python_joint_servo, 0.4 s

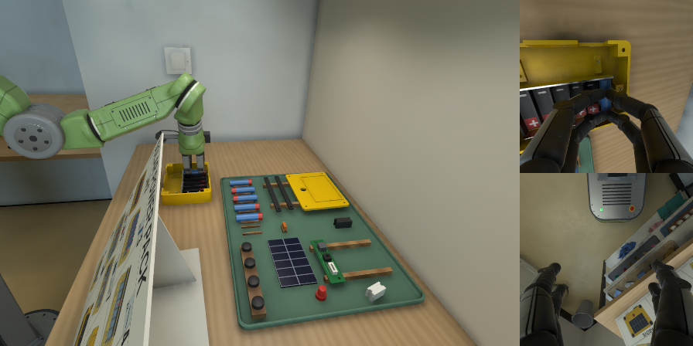R joints -20 -45 93 71 106 164 36, 378 -91 962, 0 0 -100, 0 100 0, 126, tips 18 -74 147, 18 74 147, -18 74 147, -18 -74 147. L joints 52 -4 33 80 113 130 25, 274 579 838, -22 26 -94, -60 72 34, 0, tips 19 5 146, 18 -8 146, -18 -6 145, -18 8 146. Torso joints 722. Base. Camera 815 51 1237, -45 75 -49, 84 54 5
right.servo_j([-0.342, -0.790, 1.617, 1.232, 1.850, 2.857, 0.621])
right.gripper.move(0.126)
right.move_thumb(0.018, -0.074, 0.147)
right.move_index(0.018, 0.074, 0.147)
right.move_middle(-0.018, 0.074, 0.147)
right.move_ring(-0.018, -0.074, 0.147)
left.servo_j([0.904, -0.076, 0.579, 1.396, 1.970, 2.272, 0.442])
left.gripper.move(0.000)
left.move_thumb(0.019, 0.005, 0.146)
left.move_index(0.018, -0.008, 0.146)
left.move_middle(-0.018, -0.006, 0.145)
left.move_ring(-0.018, 0.008, 0.146)
torso.move(0.722)
base.move(0.000, 0.000, 0.000)

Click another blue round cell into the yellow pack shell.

right.servo_j([-0.342, -0.787, 1.616, 1.229, 1.850, 2.857, 0.621])
left.servo_j([0.835, -0.045, 0.676, 1.350, 1.874, 2.459, 0.373])
left.gripper.move(0.022)
left.move_thumb(0.019, 0.019, 0.147)
left.move_index(0.018, -0.019, 0.147)
left.move_middle(-0.018, -0.020, 0.147)
left.move_ring(-0.018, 0.020, 0.147)
